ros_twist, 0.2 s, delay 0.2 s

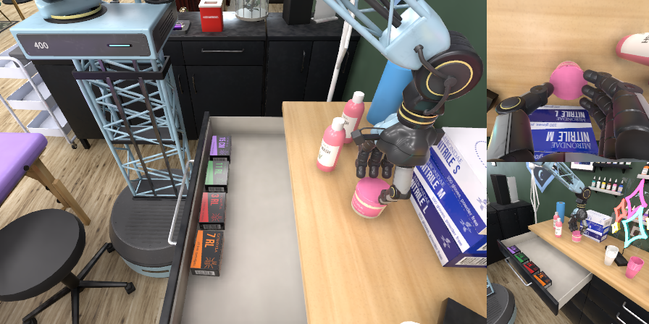R 460 778 222, 1 0 -100, -100 0 -1, 51, tips 0 -38 176, 30 36 178, 0 37 178, -30 36 178. Camera 863 486 700, -70 -3 -72, -3 100 -1

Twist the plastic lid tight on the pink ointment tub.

twist: {linear: {x: 0.001, y: -0.003, z: -0.037}, angular: {x: 0.01, y: 0.02, z: -0.13}}
gripper: {position: 0.050}
thumb: {thumb_x: 0.000, thumb_y: 0.009, thumb_z: 0.000}
index: {index_x: 0.000, index_y: -0.009, index_z: 0.000}
middle: {middle_x: 0.000, middle_y: 0.000, middle_z: 0.000}
ring: {ring_x: 0.000, ring_y: -0.009, ring_z: 0.000}
